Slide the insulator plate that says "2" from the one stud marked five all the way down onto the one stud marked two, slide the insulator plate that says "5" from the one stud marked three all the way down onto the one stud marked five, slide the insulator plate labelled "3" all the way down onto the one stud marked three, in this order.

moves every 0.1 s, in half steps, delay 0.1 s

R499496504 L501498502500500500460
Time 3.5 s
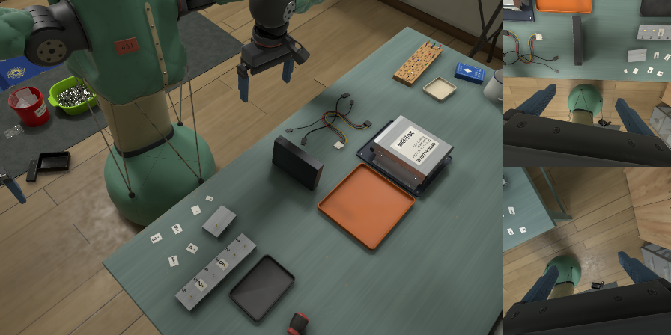C554 R381675346500600500418500443110e272614410 L514665426500600500418500443109e584629530

L495502488500498500460
L486506465500498500460
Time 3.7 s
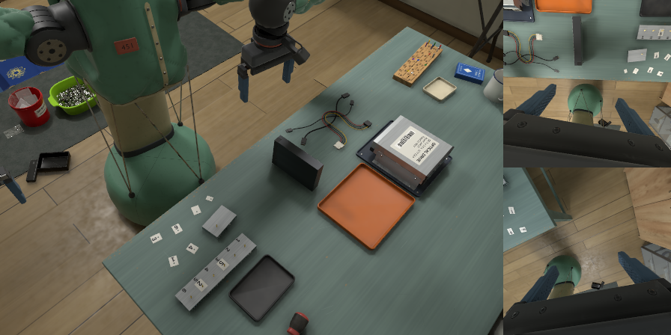C554 R381675346500600500418500443110e272614410 L514665426500600500418500443088e584629529

L475514438500496500460
L468520417500494500460
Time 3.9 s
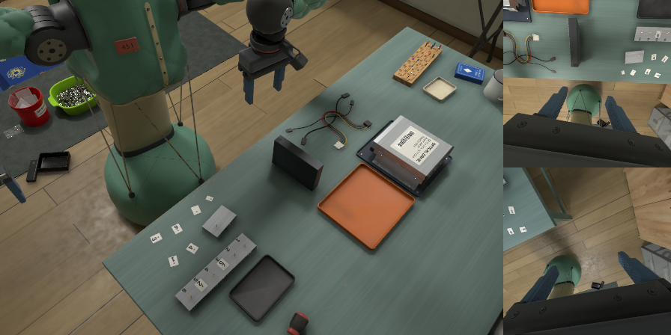C554 R381675346500600500418500443110e272614410 L512666419500600500419500442049e582629522

L464524408498494499476e464500402
L463526405498494499500e461502403
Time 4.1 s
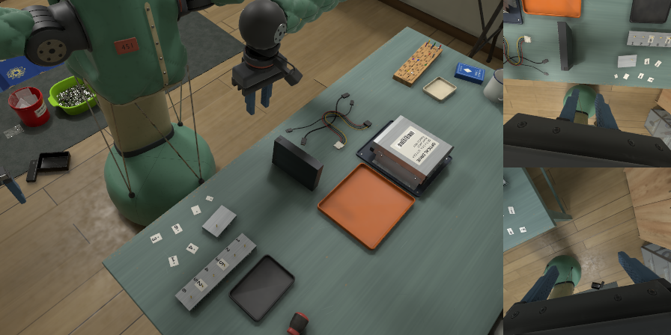C554 R381675346500600500418500443110e272614410 L508669409500600501420500440025e578629513

L462526407498494499500e459506404
R501496504 L464528408498494499500e455510403
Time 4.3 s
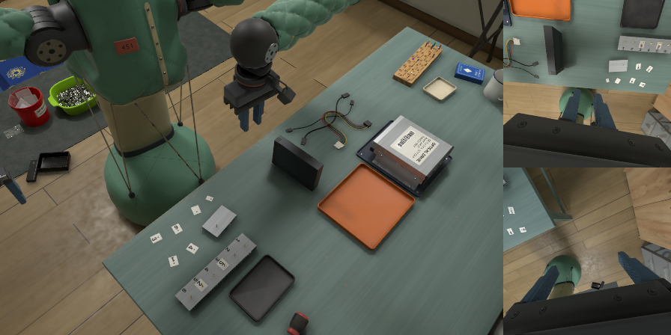C554 R381675346500600500418500443110e272614410 L504672399500600501421501438025e574629504

L465530406498494499500e453514405
L466530408498494501500e452518409
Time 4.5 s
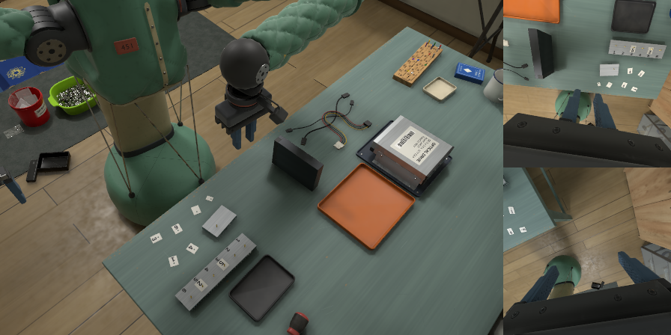C554 R381675346500600500418500443110e272613410 L500676389500600501423501437025e569629494

L464532408498494501500e448522408
L466534408498494499500e443524409
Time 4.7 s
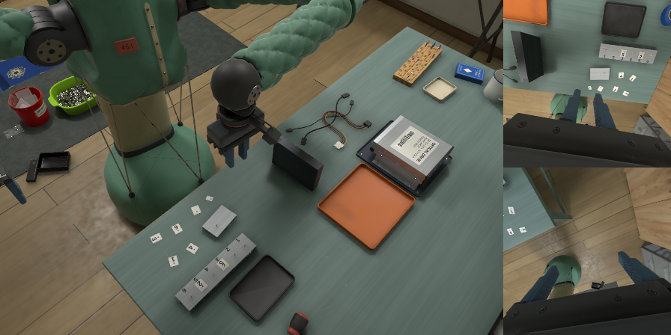C554 R381675346500600500418500443110e272613410 L496679379500600501424500435025e564631486

L466536410498494499500e441526410
L466538410498494499500e438528413
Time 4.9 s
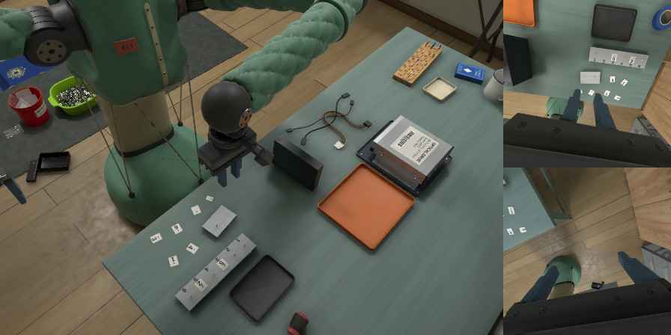C554 R381675346500600500418500443110e272613411 L493683369500600501426500433025e559633477

L466542410498494499500e435530417
L467546413498494499500
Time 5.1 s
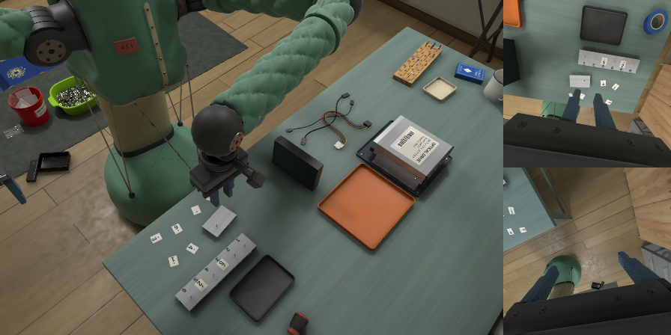C554 R381675346500600500418500443110e272613411 L489688359500600501427500432025e552635469

L468548415498494499500
L470554418498494499500
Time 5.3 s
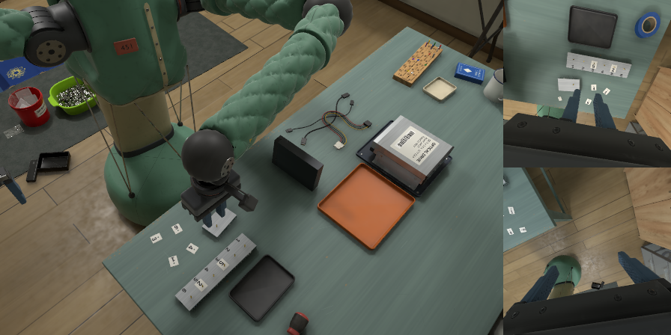C554 R381675346500600500418500443110e272613411 L485694350500600501429501430025e546639461

L472560425
L473568431498496499500e432552435
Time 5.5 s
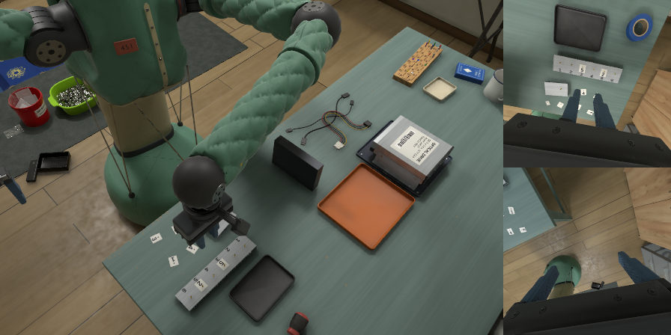C554 R381675346500600500418500443110e272613411 L482700341500600501430501429025e540643455

L478570443498496499500e440550445
L484566459e453552457
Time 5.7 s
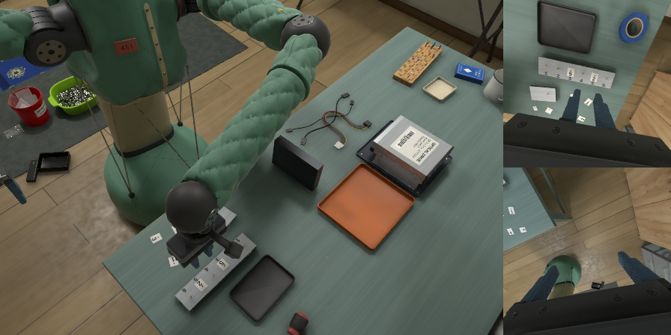C554 R381675346500600500418500443110e272613411 L480708335500600501431501428025e534648449

L493554478498498501500e470542472
L498540491e480534480
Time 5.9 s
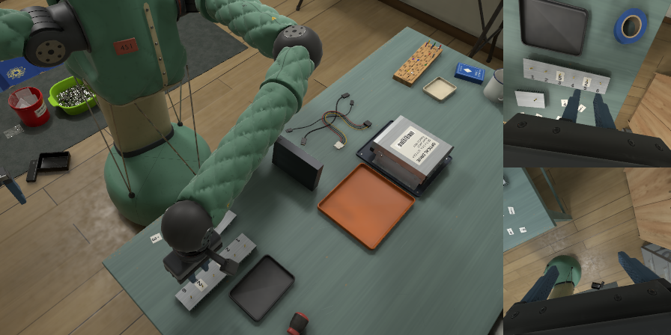C554 R381675346500600500418500443110e272613411 L479714332500600501431500427025e532651447

L501522498498500499500
L499508502
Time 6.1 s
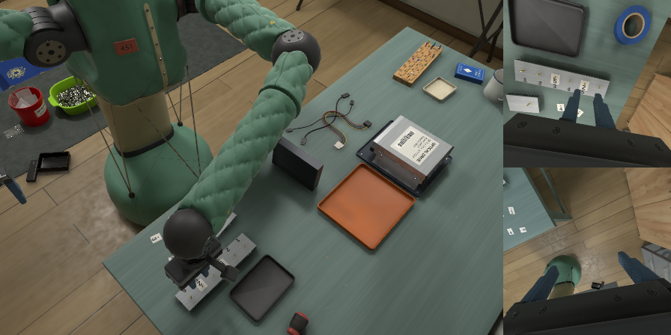C554 R381675346500600500418500443110e272613411 L479718331500600500432500427025e532653447

hold
hold
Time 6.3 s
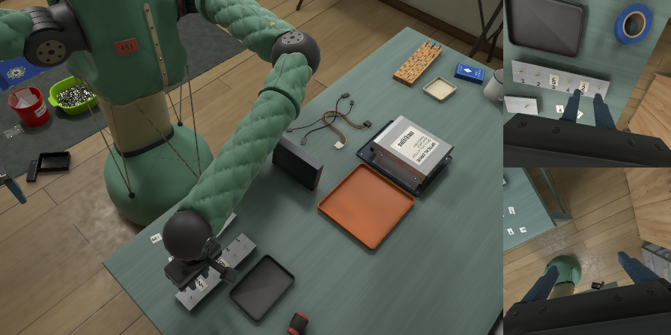C554 R381675346500600500418500443110e272613411 L478718331500600500431500427025e532653447

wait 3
L502494507
hold
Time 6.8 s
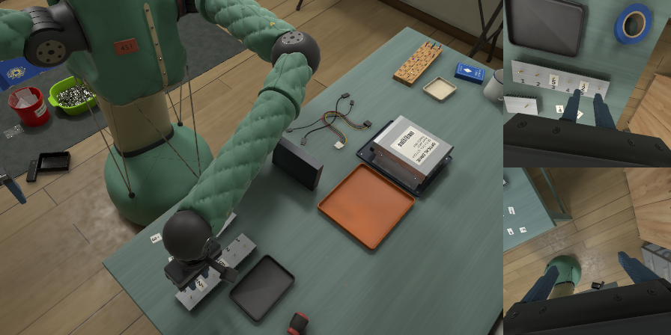C554 R381675346500600500418500443110e272613411 L479718331500600500431500427025e532653447

hold
hold
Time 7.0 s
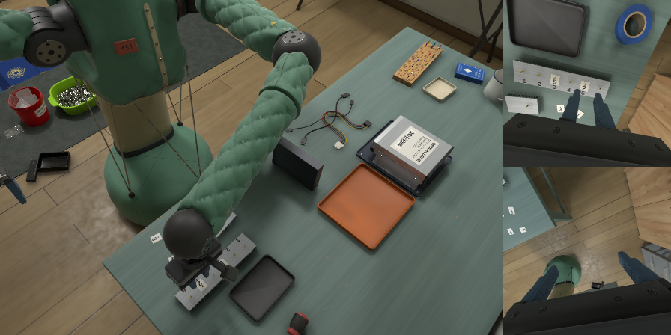C554 R381675346500600500418500443110e272613411 L479717332500600500431500427025e532653447

L502516507
R499496504 L506536510
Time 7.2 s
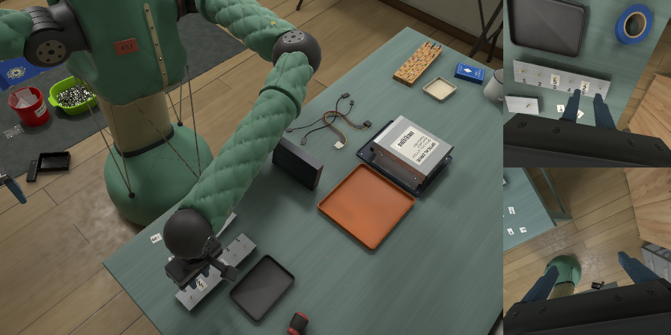C554 R381675346500600500418500443110e272613411 L479718331500600500431500427025e533653447

L506542510
L503534505
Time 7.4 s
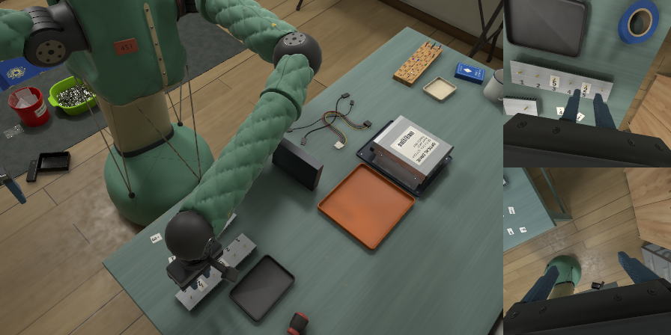C554 R381675346500600500418500443110e272613411 L479723332500600500431500427025e534656447

L501528504
L499522504
